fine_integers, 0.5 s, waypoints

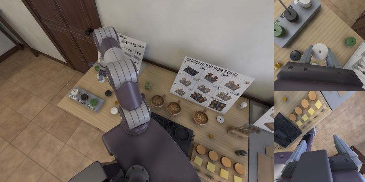R 239 -331 1174, 0 -1 -100, 0 -100 1, 94. L 62 659 968, -35 23 -91, 53 85 1, 45. Base. Head 55 60. Camera -21 57 1690, 29 41 -87, 82 -57 0
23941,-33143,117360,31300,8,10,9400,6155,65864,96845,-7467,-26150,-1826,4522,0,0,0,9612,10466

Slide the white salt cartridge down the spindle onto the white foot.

23904,-33123,117380,31317,8,6,9400,-2747,66982,104711,-5245,-26638,-1257,3256,6,-13,-6,9590,10462
